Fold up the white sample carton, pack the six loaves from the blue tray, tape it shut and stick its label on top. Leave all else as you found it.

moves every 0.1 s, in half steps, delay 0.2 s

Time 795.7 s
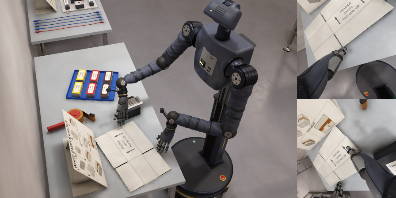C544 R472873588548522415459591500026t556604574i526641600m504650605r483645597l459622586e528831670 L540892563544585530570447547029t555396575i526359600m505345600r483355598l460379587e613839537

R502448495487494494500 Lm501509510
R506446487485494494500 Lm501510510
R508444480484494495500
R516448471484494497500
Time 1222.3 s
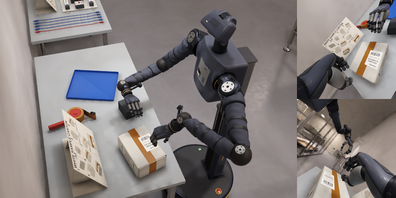C544 R492850575532567433529426440016t515531624i521562625m505562625r488562622l472565610e529832666 L520835516500600500600500493030t515476624i521431625m504431625r488430621l473429609e600779455

R499496504t500491500i500509500m499509500r500509500l500509500 L502496495t500509500i500491500m500491500r500491500l500491500
R499490509t500483500i500517500m500515500r500517500l501514500 L506492487t500518500i500483500m500482500r500486501l500482500
R496482518t500476500i500524500m500521500r500524500l499523499 L513488477t500524500i500477500m500478500r500478500l499477498
R494474525t500480500i500519500m500518500r500519500l500516500 L518484466m500483500r500483500
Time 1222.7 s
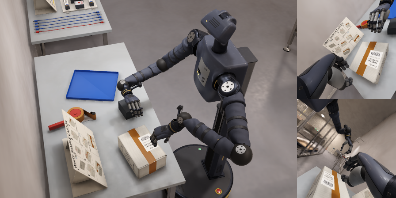C544 R492850575532567433529426440019t515530624i521564625m504563625r488564622l472566610e529832667 L520835515500600500600500493033t515477624i521429625m504429625r488429621l473427609e601778455

R491470529m500513500r500512500l501510499 L520480459r500489499
R491468530e492484526 L520478459
R491468530m500503500l500503499 L521478457l500498499
R491468530l500502500 L521480457
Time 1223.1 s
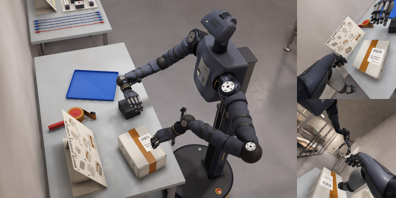C544 R490845580531567433529426440068t515505625i521588625m504587625r488589622l473589609e528831670 L524831508500600500600500493079t515500624i521406625m504406625r488406622l472406608e609773455

R491470530 L520480459
R493472528l500501500 L517482464
R494478519 L514486472
R496488512 L508490480
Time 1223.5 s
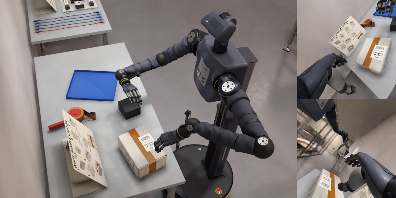C544 R488838587531567433529426440070t515504624i521589625m504589625r488590622l473590609e527828676 L529827499500600500600500493080t515501624i521406625m504406625r488405621l473407608e620767456

R498494505 L503496490
R499498503
L500500500
hold
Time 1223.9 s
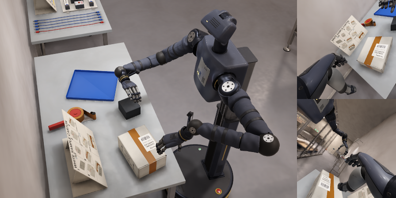C544 R488835589531567433529426440070t515504624i521589625m504589625r488590622l472592608e527826677 L530825496500600500600500493080t515501624i521406625m504406625r488405621l473407608e625764457

hold
hold
hold
hold
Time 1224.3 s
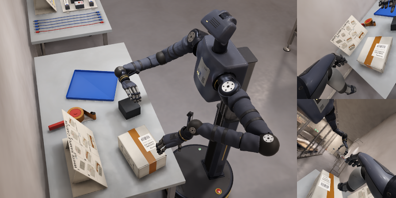C544 R488835589531567433529426440070t515504624i521589625m504589625r488590622l472592608e527826678 L530825495500600500600500493080t515501624i521406625m504406625r488405621l473407608e625764457

hold
hold
hold
hold
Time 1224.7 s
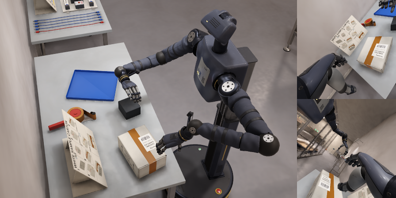C544 R488835589531567433529426440070t515504624i521589625m504589625r488590622l472592608e527826678 L530825495500600500600500493080t515501624i521406625m504406625r488405621l473407608e625764457

done
